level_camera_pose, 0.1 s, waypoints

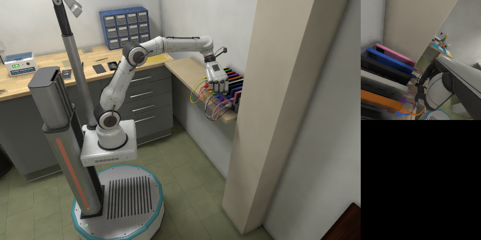R 229 734 1183, 12 99 -1, 31 -5 -95, 0, tips 24 53 154, 26 77 157, 10 64 89, -14 61 80, -31 59 72. Base. Camera 1728, -1 61 79, 100 1 0
R557684546512599499531495405000t500500500i500500500m500500500r500500500l500500500 B500500500

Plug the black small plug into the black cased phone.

R558684546513599500532495405000t502513495i502487492l501500501
